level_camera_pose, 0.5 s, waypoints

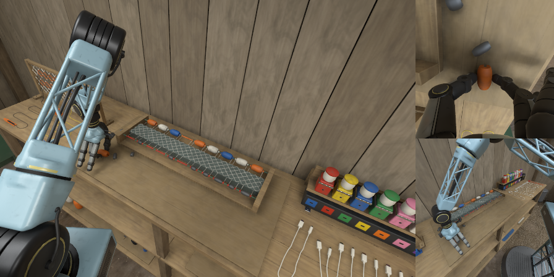R -478 835 835, 1 100 4, -34 4 -94, 31, tips 0 -29 176, 30 124 157, 0 25 178, -30 121 160. Base. Camera 878, 5 65 76, 100 -7 0
R381709459501600504466504406031t500500500i500500500m500500500r500500500 B500500500

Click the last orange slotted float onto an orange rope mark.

R380708459501600504466504406013t500509497i500488509m500485495r500491507
